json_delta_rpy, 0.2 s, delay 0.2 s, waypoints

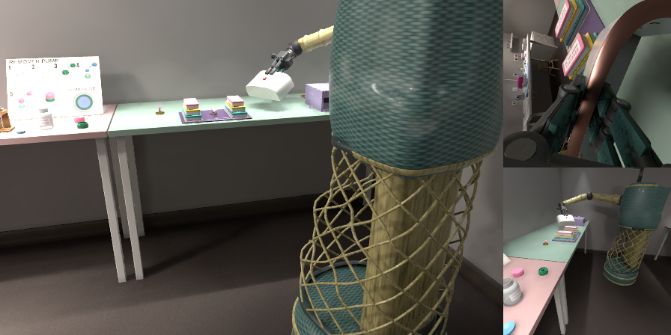R 896 -132 965, -25 82 -51, 15 -49 -86, 16. Base. Camera -811 949 1233, 81 -46 -36, -49 -87 -1

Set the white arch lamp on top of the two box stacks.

{"arm": {"position": {"x": -2.5, "y": 15.4, "z": 9.8}, "rotation": {"roll": 2.0, "pitch": -1.0, "yaw": -5.6}, "grip": 0.07}, "base": {"forward": -0.3, "left": 0.0, "turn_left": 0.0}}
